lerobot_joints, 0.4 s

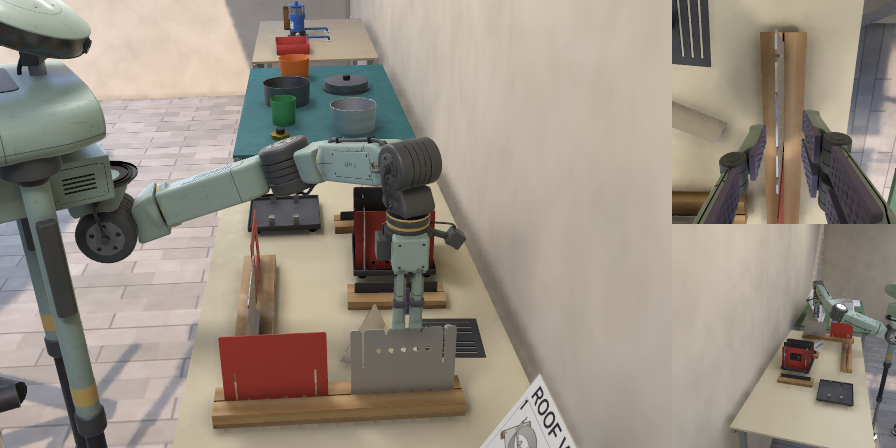R joints 23 106 78 67 -101 -107 115, 546 -507 187, 0 0 -100, -46 -89 0, 30. Torso joints 612. Base. Camera -16 -1260 805, 45 77 -45, 86 -51 -2
{"j1.pos": 22.7, "j2.pos": 106.4, "j3.pos": 77.8, "j4.pos": 66.9, "j5.pos": -101.0, "j6.pos": -107.4, "j7.pos": 114.6, "grip.pos": 25, "t1.pos": 611.7, "forward.pos": 0.0, "left.pos": 0.0, "turn_left.pos": 0.0}

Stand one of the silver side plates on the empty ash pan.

{"j1.pos": 22.2, "j2.pos": 105.7, "j3.pos": 77.9, "j4.pos": 67.9, "j5.pos": -100.6, "j6.pos": -106.8, "j7.pos": 114.2, "grip.pos": 25, "t1.pos": 611.6, "forward.pos": 0.0, "left.pos": 0.0, "turn_left.pos": 0.0}
